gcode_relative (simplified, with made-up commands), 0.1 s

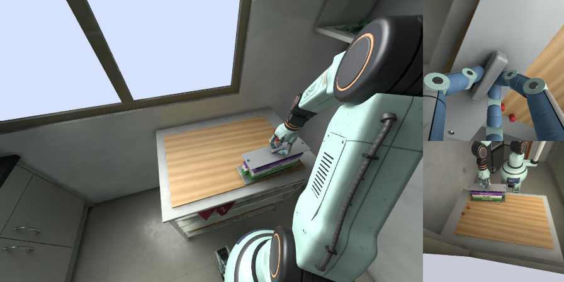R 357 -258 989, 4 4 -100, 100 1 4, 9, tips 0 -22 147, 6 5 146, -6 5 146. Base. Camera 44 185 1552, 62 -21 -76, -32 -95 0

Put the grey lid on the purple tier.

G91 G1 X0.0 Y0.1 Z-1.5 A0.0 B0.0 C0.0 S0.3
